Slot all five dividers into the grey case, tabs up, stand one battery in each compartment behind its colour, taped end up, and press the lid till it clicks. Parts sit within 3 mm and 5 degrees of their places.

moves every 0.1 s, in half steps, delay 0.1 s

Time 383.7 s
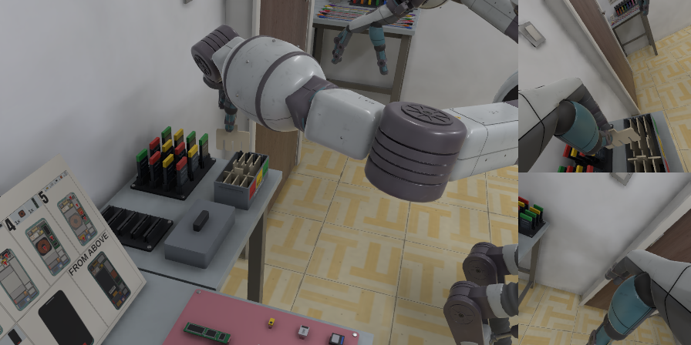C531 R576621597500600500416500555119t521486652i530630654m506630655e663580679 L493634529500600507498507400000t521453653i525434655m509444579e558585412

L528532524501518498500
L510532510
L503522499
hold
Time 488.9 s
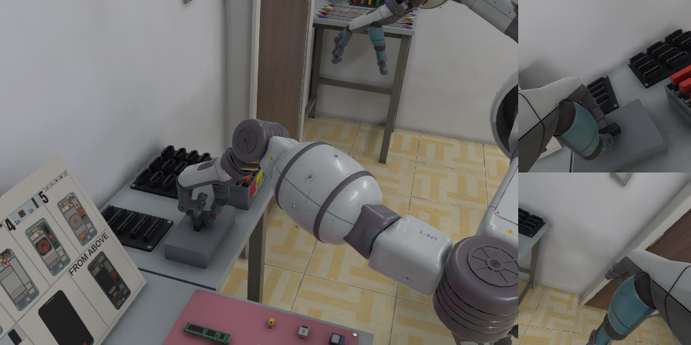C531 R576621597500600500416500555119t521486652i530630654m506630655e663580679 L477666476494600501597506477001t522458652i524428653m509446583e586626385

Lm500499497
hold
L500500500
L500486500
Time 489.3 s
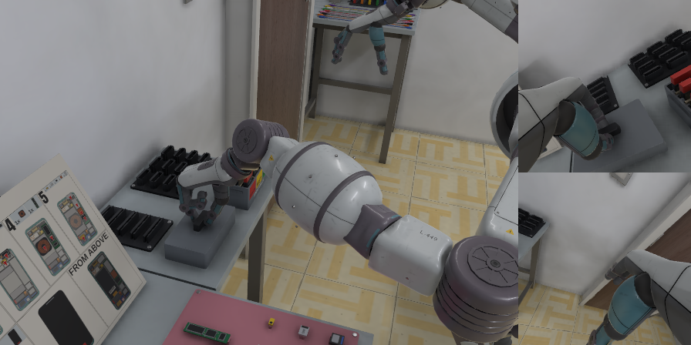C531 R576621597500600500416500555119t521486652i530630654m506630655e663580679 L477666476494600501597506477001t522458652i524428653m509445579e586626385

L500466500
L500440500
L500420500
L500404500
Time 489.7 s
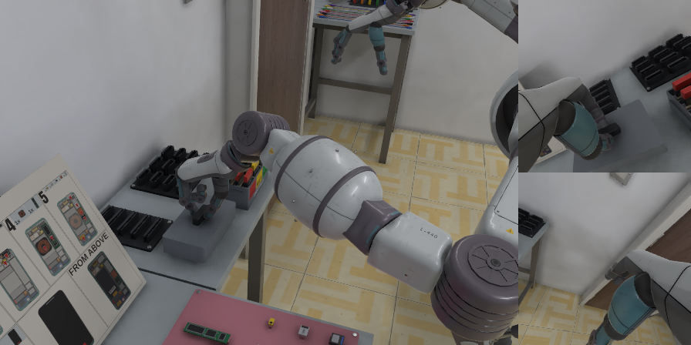C531 R576621597500600500416500555119t521486652i530630654m506630655e663580679 L477660475494600502597506477001t521458652i524428653m509445579e585625385

L501400507
L513420534
L527450564
L535476587
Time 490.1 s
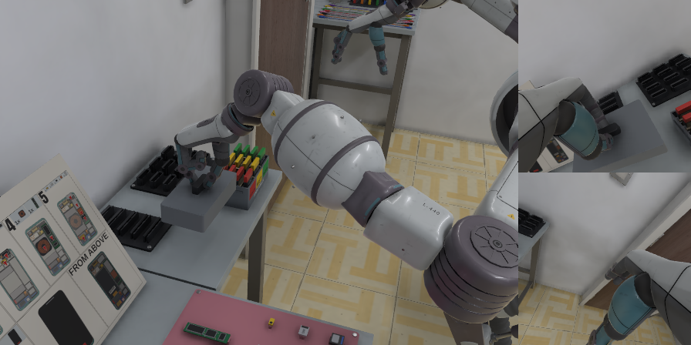C531 R576621596500600500416500555119t521486652i530630654m506630655e663580679 L478641478494600502597506477001t521458652i524428653m509445579e581616387

L539490598500498500500
L541498601e469386533
L541498601e464394546
L541498601
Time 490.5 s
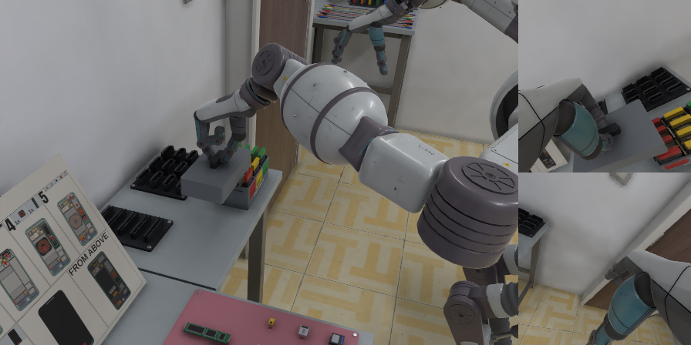C531 R576621597500600500416500555119t521486652i530630654m506630655e663580679 L487638500494600501597506478001t521458652i524428653m509445579e573588394

L540498599500500500500
L539500593
L535502582
L523510555
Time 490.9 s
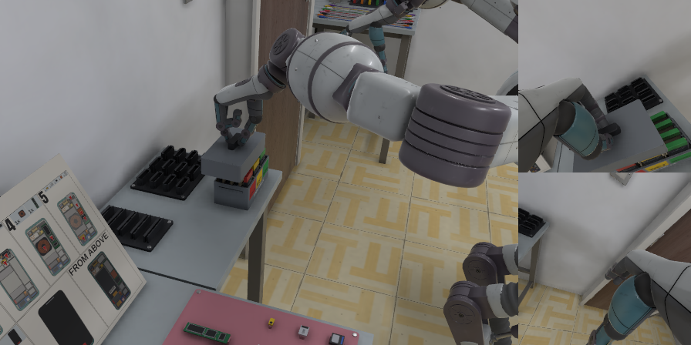C531 R576621597500600500416500555119t521486652i530630654m506630655e663580679 L496639520494600500597506478001t521458652i524428653m509445579e566569408

L512516529
L504514509
hold
hold
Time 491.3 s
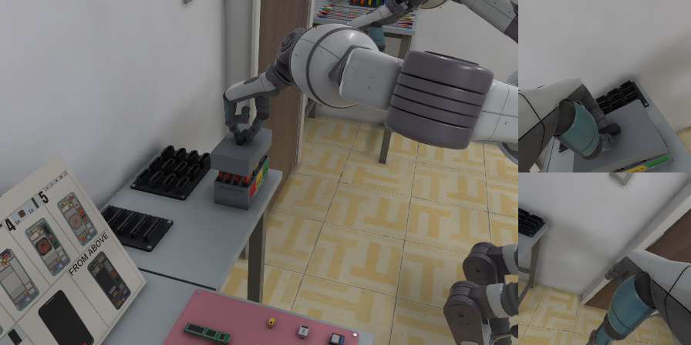C531 R576621597500600500416500555119t521486652i530630654m506630655e663580679 L498642526494600500597506478001t521458652i524428653m509445579e564566411

hold
L500512500501498498500
L499526502501496498500
L499534502499496497500
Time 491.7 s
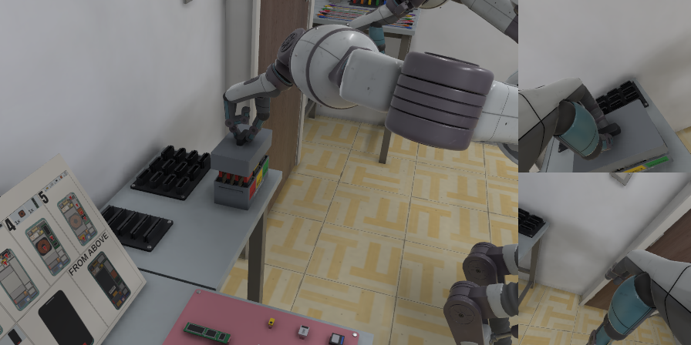C531 R576621597500600500416500555119t521486652i530630654m506630655e663580679 L498643526495600501598505479001t521458652i524428653m509445579e563567412

L499530502499496497500
L500524500
L503520499
L503516499
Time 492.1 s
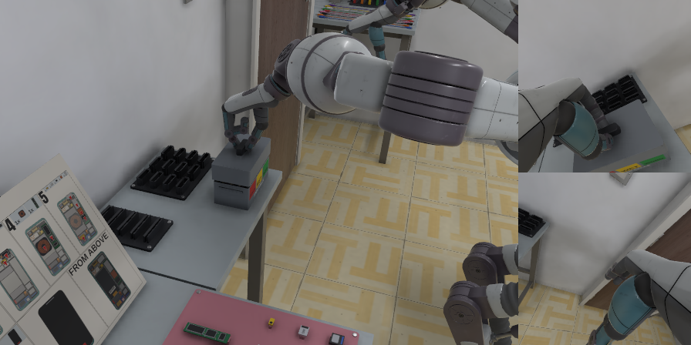C531 R576621597500600500416500555119t521486652i530630654m506630655e663580679 L498650526496600500598504481001t521458652i524428653m509445579e562567414

L500512500
L500508500
hold
hold
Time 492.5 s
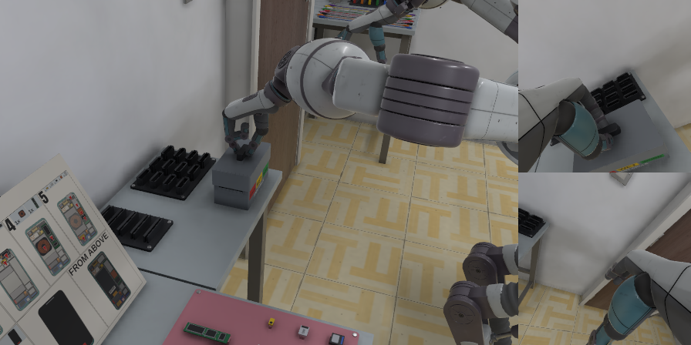C531 R576621597500600500416500555119t521486652i530630654m506630655e663580679 L498652526496600500598504481001t521458652i524428653m509445579e562568414

hold
L500502500
L500508500
L500510500
L500514500
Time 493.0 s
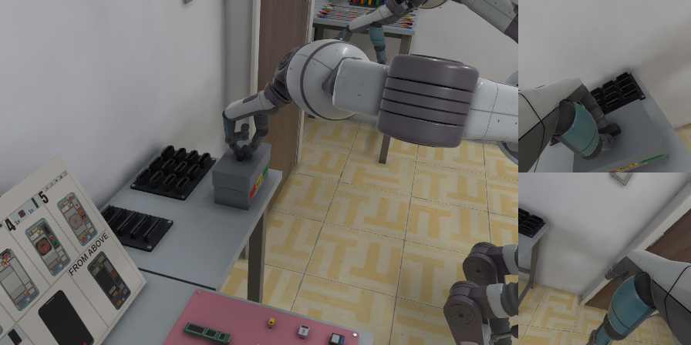C531 R576621597500600500416500555119t521486652i530630654m506630655e663580679 L498653526496600501598504481001t521457652i524428653m509445579e561568414

L500516500
L500520500t504480493
hold
hold
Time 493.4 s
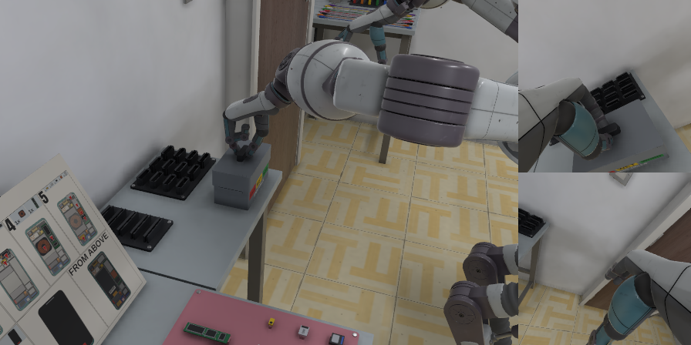C531 R577621597499600500416500555119t521486652i530630654m506630655e663580679 L498653526496600501598504482001t521457652i524427653m509445579e561568414

L498508499
L498500499
L500494500
L500490500
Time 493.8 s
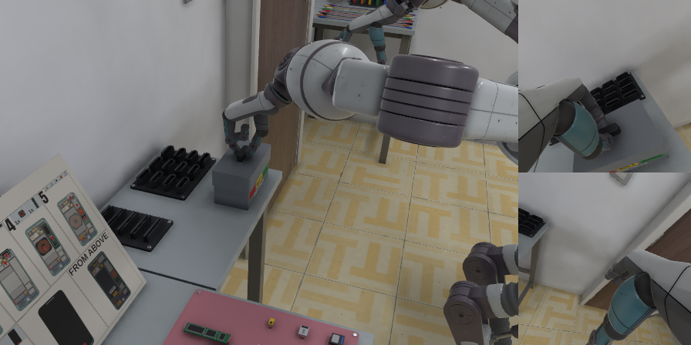C531 R576621597500600500416500555119t521486652i530630654m506630655e663580679 L498653526496600500598504481001t521458652i524428653m509445579e561568414

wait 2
L502496501t502484495i503515495
L500500500t501495499i501505499
Lt500501500i500499500
L500500500
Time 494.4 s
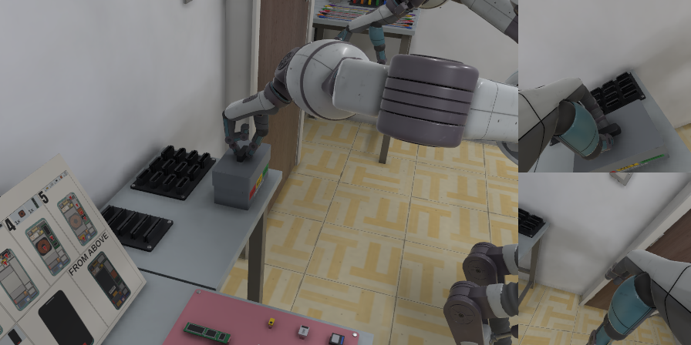C531 R576621597500600500416500555119t521486652i530630654m506630655e663580679 L498653526496600501598504481003t521459652i525427654m509445579e561568414

hold
Lt500500499i499499500
Lt500502500i499497500
Lt500503500
L500498500
L500486500t501503500i500498500m500499504
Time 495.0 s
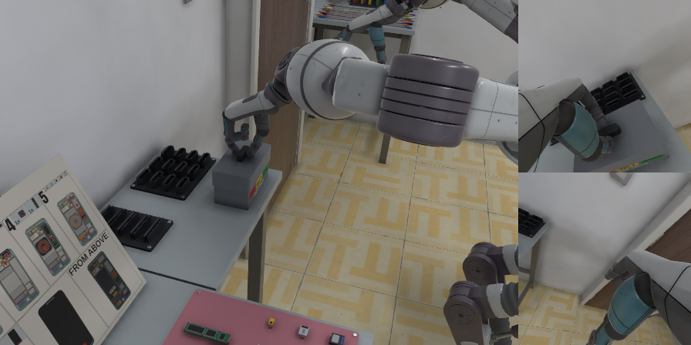C531 R576621597500600500416500555119t521486652i530630654m506630655e663580679 L498652526496600500598504481009t521463652i524423654m509445579e561568414

L500472500t500502501i499497501m500500506
L500456500t500502501i499497501m500503507
L503444499i500497501m500501507
L516430495m500498505
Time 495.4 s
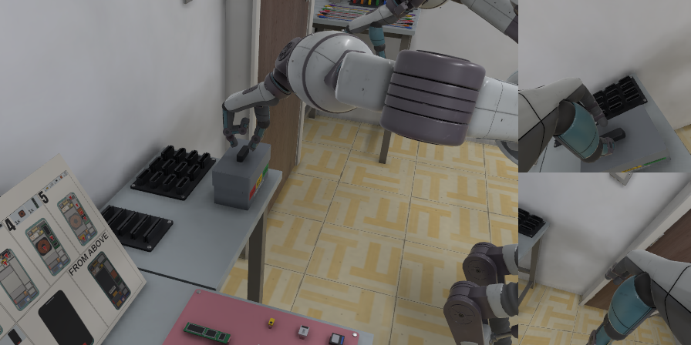C531 R576621597500600500416500555119t521486652i530630654m506630655e663580679 L498646526496600501598504482012t521465653i523420655m509446586e563566413

L532420490t500501500i500498500m500498505e524498472
L554422484t500505500i499495500
L568432479t500508500i498492500
L570444479t501508500i499493500m500501501
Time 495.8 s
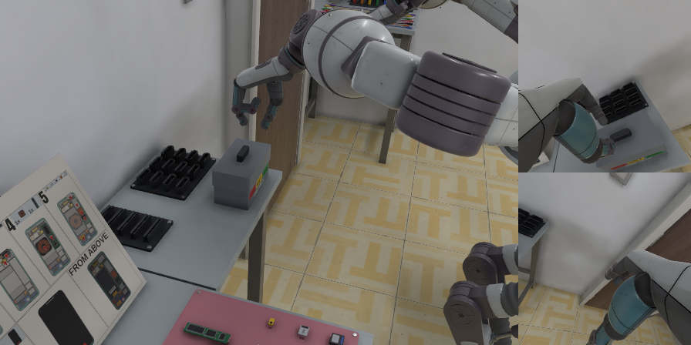C531 R576621597500600500416500555119t521486652i530630654m506630655e663580679 L506630524496600501598504481018t521468653i523415655m509445592e567566408

L565454480t500505500m500501501
L550468483
L532480490t500501500
L516492495
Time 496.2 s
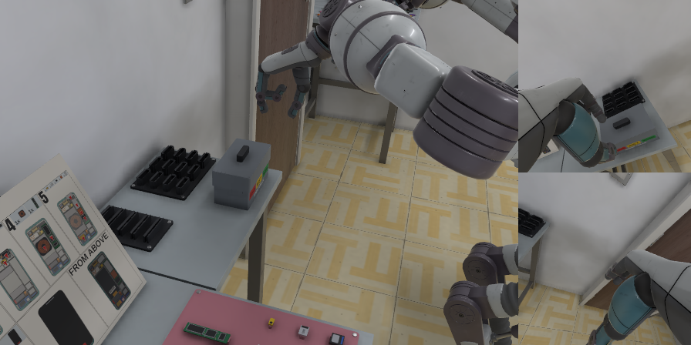C531 R576621597500600500416500555119t521486652i530630654m506630655e663580679 L519621519495600501598505481026t521474653i522410655m509446593e573569400

L504498500
hold
hold
hold
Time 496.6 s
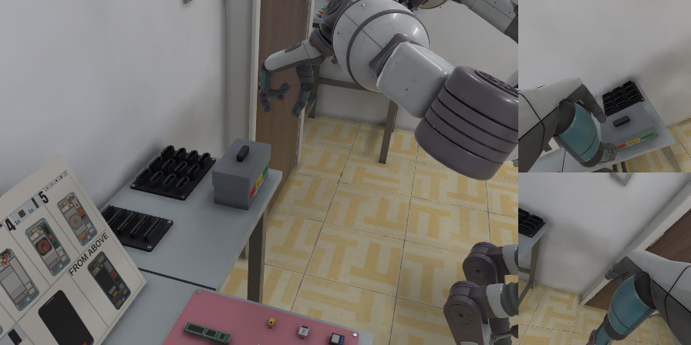C531 R576621597500600500416500555119t521486652i530630654m506630655e663580679 L520620519496600500598504481027t521474653i522410655m509446593e573569400

hold
hold
hold
hold
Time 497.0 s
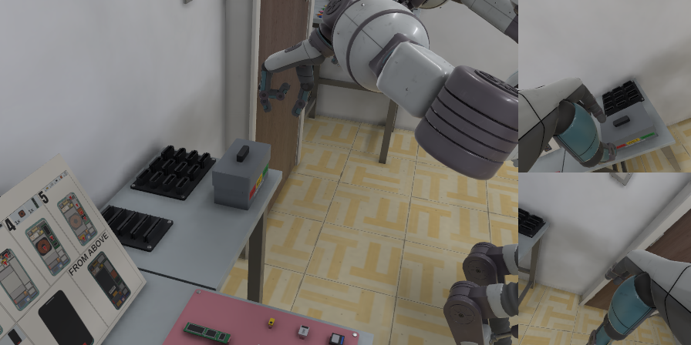C531 R576621597500600500416500555119t521486652i530630654m506630655e663580679 L520620519496600500598504481027t521474653i522410655m509446593e573569400

hold
hold
hold
hold
